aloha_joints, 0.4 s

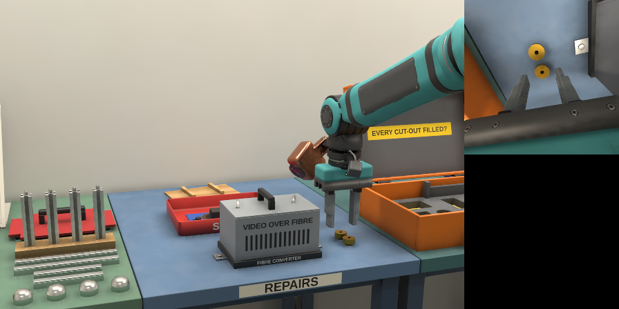R joints 7 -5 118 0 67 3, 573 -67 41, 0 0 -100, 18 98 0, 42. Camera -357 670 454, 87 -45 -23, -46 -89 0
[0.130, -0.091, 2.057, -0.002, 1.176, 0.052, 0.39]

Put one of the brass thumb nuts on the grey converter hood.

[0.129, -0.078, 2.090, -0.002, 1.130, 0.049, 0.39]
